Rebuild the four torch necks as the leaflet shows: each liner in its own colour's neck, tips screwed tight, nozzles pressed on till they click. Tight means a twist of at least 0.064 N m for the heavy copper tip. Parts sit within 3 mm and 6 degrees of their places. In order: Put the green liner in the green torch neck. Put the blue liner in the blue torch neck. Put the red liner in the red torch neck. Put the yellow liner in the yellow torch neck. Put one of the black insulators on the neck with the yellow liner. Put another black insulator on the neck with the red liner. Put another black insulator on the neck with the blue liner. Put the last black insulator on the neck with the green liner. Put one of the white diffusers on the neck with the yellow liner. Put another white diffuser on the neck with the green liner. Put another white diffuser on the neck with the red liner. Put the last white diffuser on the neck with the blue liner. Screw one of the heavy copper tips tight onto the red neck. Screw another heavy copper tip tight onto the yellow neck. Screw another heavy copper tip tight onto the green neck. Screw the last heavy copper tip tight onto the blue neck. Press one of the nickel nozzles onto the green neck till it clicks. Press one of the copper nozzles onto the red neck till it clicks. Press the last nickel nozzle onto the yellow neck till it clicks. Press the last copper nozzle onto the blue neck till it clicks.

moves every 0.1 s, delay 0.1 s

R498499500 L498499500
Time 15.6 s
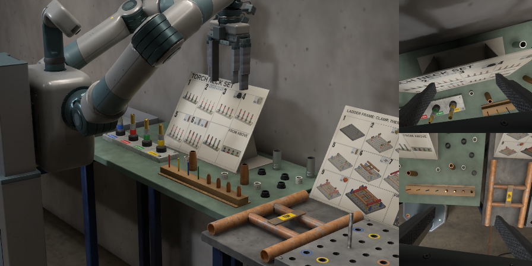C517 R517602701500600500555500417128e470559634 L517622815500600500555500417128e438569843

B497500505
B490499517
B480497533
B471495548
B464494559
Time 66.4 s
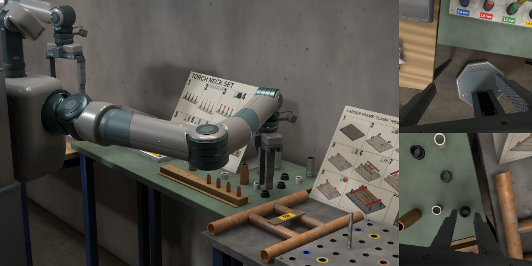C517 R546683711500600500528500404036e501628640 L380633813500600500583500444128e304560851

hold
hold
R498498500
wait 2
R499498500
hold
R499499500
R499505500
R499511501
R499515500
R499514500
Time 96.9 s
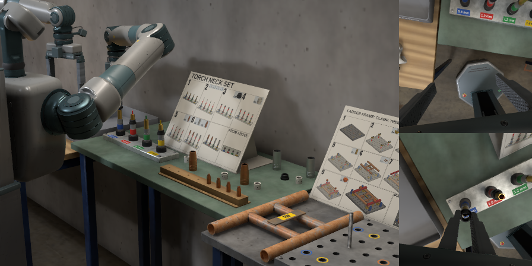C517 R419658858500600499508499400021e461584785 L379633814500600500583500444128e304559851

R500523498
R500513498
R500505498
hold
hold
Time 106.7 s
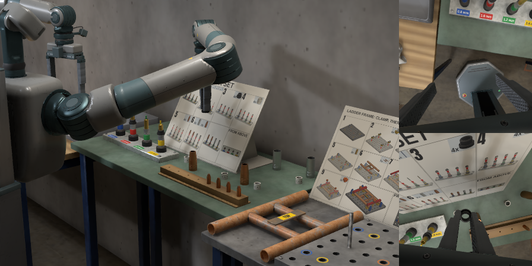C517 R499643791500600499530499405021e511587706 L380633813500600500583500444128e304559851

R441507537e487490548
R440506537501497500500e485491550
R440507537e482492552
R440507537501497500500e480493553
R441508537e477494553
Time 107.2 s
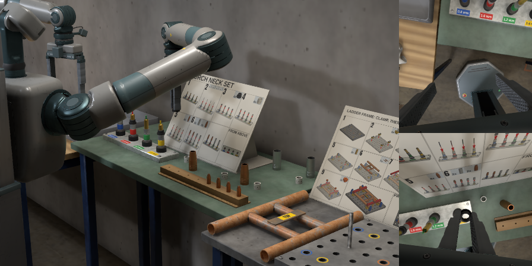C517 R473647807501600500534499406021e505581726 L380633813500600500583500444128e304559851

R442509536500498501500e474495553
R445510534500498501500e473498551
R456511527e478501540
R470511518501498500500
R484507508
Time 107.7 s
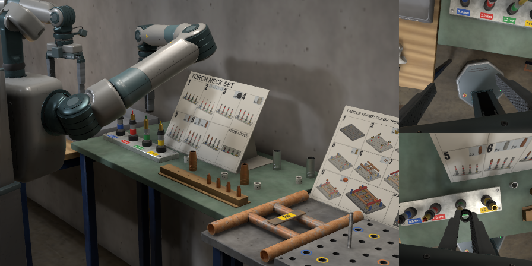C517 R450652822500600499536499407021e494579749 L379634814500600500583500444128e304559851

R494503502
hold
hold
hold
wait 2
R500500498
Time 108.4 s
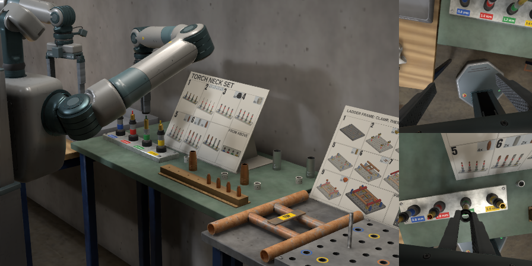C517 R447653824500600500537500407021e492580752 L379633814500600500583500445128e304559851

hold
R500500498
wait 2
R500508499
R500517499
R500527499
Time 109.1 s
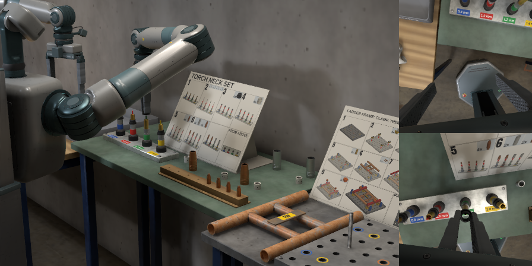C517 R447655823500600500537500407021e493580752 L379633813500600500583500445128e304559851

R500530499
R500529499
R500523499
R499513499
hold
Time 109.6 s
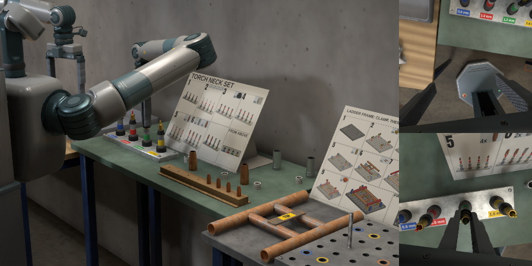C517 R448667823500600500537499407021e495587754 L380633814500600500583500444128e304559851

hold
hold
R500500499500500500515
hold
hold
hold
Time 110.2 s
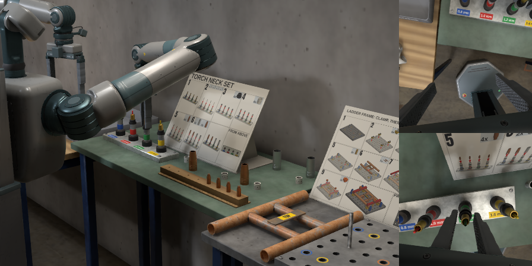C517 R448668823500600500537500407036e495588754 L379633814500600500583500444128e304559851

R499493499e499495499
R499483499e498490497
R500467499e496483495
R501451497e495478491
R507442490e498475483
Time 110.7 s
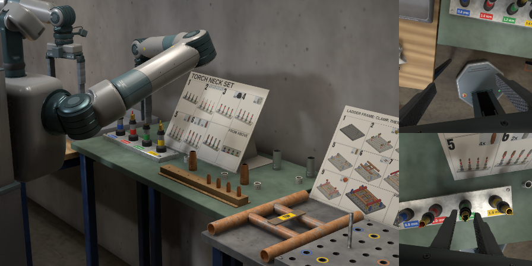C517 R448661823500600500537500407036e494584753 L380633814500600500583500444128e304559851

R517443480e504477473
R528457468e514486461
R538476458e523498453
R543494452e528508447
R545507450e529516446
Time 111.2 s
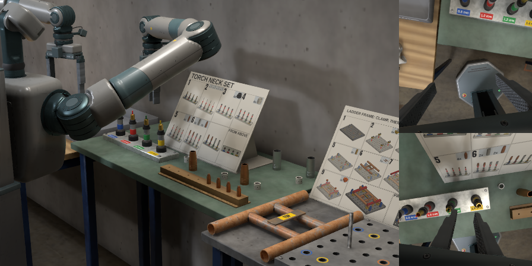C517 R458642812500600500537500407036e498576739 L379633814500600500583500444128e304559851

R544516451e527520446
R543522451e525524445
R543525453e521525447
R542527453e518527447
R541529454
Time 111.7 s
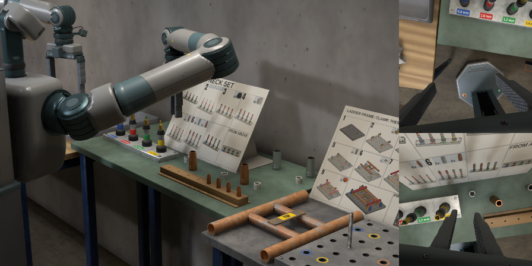C517 R478650791500600500538500407036e509584714 L380633813500600500583500445128e304559851

R540530454
R540530454
R540530455
R540530455e502528449
R540531455
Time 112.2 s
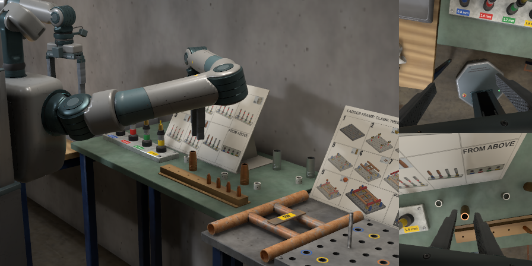C517 R497664771500600500537500407036e515599690 L380633813500600500583500444128e304559851

R540531455
R539532456
R534530462
R525526471
R515518483
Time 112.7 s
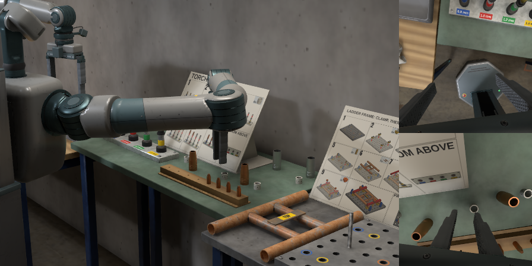C517 R514678752500600500538500407036e513611668 L380633813500600500583500444128e304559851

R506509492
hold
hold
hold
hold
hold
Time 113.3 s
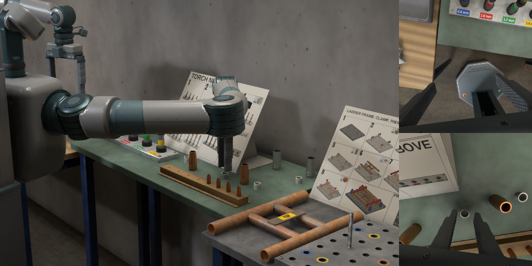C517 R516682749500600500537500407036e512614664 L380633813500600500583500444128e304559851

R498499500
R498499501
hold
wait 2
R499506500
R498514500
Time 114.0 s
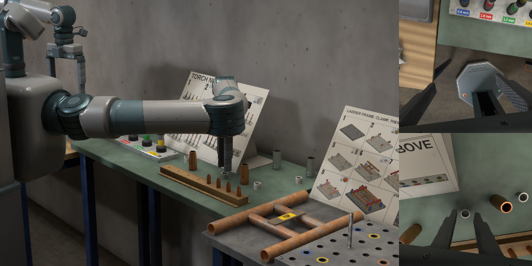C517 R516682749500600500537500407036e512614664 L380633813500600500583500444128e304559851

R498519500
R499518500
R499511499
hold
R499500500
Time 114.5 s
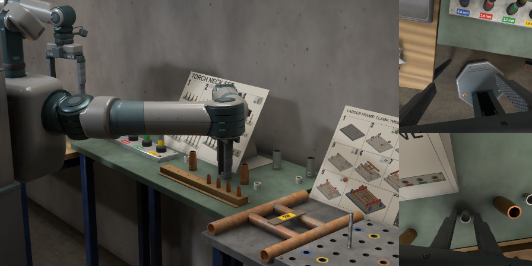C517 R516689749500600500537500407036e512616665 L380633813500600500583500444128e304559851

R499499500500500500481
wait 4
R498499500500500500496
hold
hold
hold
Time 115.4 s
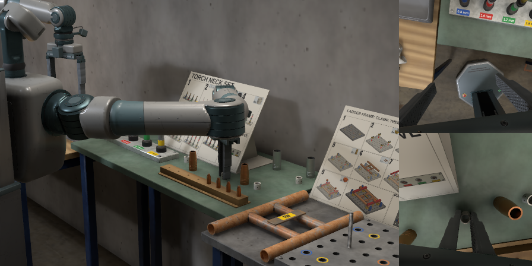C517 R516689749500600500537500407020e512616665 L380633813500600500583500445128e304559851

R496490502e501495504
R492481507e502490508
R482470518e504483518
R471465528
R463463537
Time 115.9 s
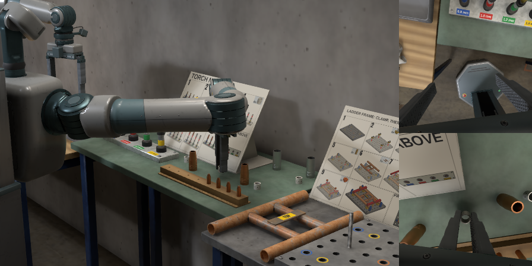C517 R513683753500600500537500407020e513613667 L380633813500600500583500445128e304559851

R459465541
R458468542e504472549
R458469542e501470551
R457470542e498470553
R457471543e496472554
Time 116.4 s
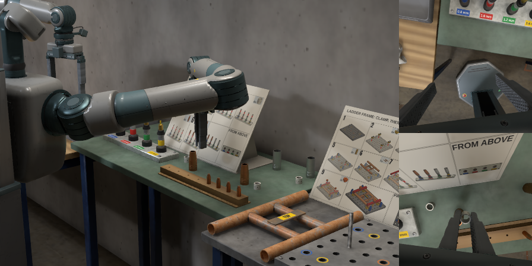C517 R495668771500600499537499407020e515602687 L380633813500600500583500444128e304559851

R456472544e493473555
R456473544e489473556
R456474544
R456476544
R456479544
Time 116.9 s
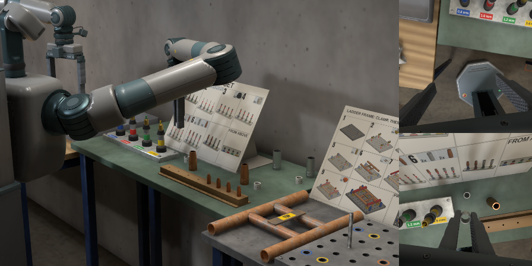C517 R477657791500600499537499407020e511589711 L380633813500600500583500444128e304559851

R458484542e480482552
R467494532
R478503520
R490506509
hold
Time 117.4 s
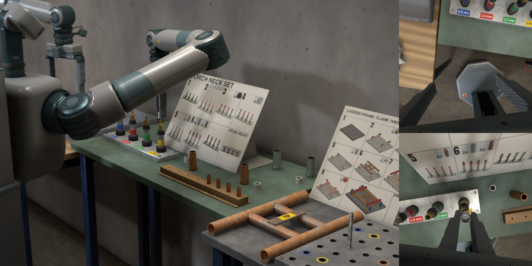C517 R462653806500600499537499407020e504582732 L379633814500600500583500444128e304559851

R499500500
R499499499501500500500
hold
hold
hold
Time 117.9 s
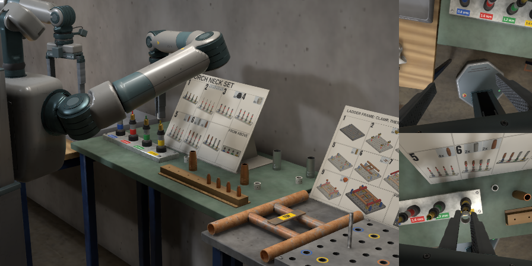C517 R462654806500600500537500407020e504583732 L380633813500600500583500445128e304559851

hold
hold
R500499499
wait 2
R500506498
R499513498
R499521498
R499523499
R500521499
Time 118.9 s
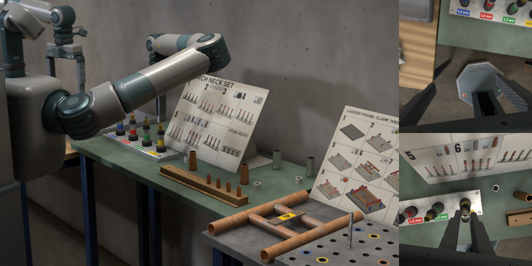C517 R462658806500600500537500407020e505585733 L380633813500600500583500444128e304559851

R500516499
R499509499
hold
hold
hold
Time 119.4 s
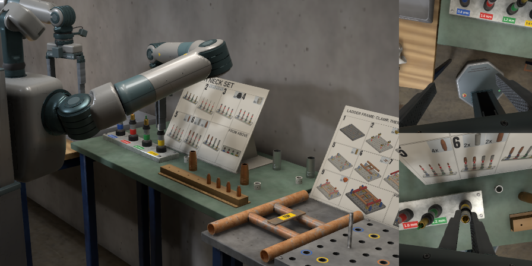C517 R462664806500600500537500407020e506588733 L380633813500600500583500444128e304559851

R500499499500500500516
Re499498501
hold
R499499499
R499494499
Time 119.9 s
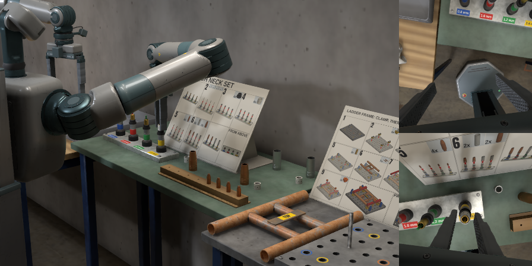C517 R462664806500600500537500407036e506588733 L380633813500600500583500444128e304559851

R499485499
R500470498
R502454496
R509445489500501500500e495476483
R519445480500502500500
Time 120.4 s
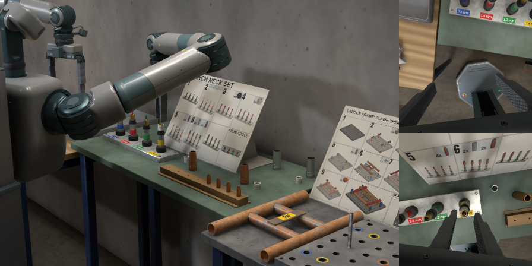C517 R463653805500600500537500407036e505584732 L380633814500600500583500444128e304559851

R529455469500504500500
R538468461500506500500
R543481455499508500500
R545490453499509500500e512511448
R545498452499509500500e511514447
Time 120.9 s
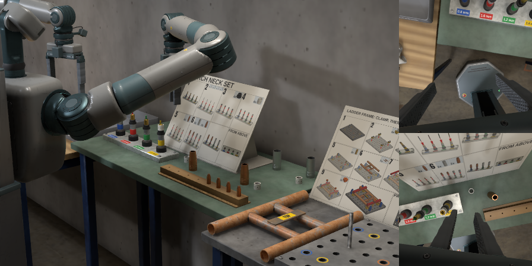C517 R477637790499600500530501405036e507580714 L380633813500600500583500444128e304559851

R545503452499508499500e510518447
R545507453500508499500e509523449
R545509453499508499500e507526451
R545511453499509500500e504526453
R544513453499509500500e502527455
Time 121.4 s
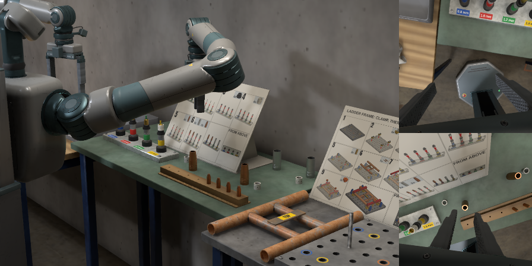C517 R498640770500600500517501402036e512589689 L380633813500600500583500445128e304559851

R544516454500509499500e500528456
R543518454500508499500
R543520455499508499500
R542522456499508499500
R541526457499509499500
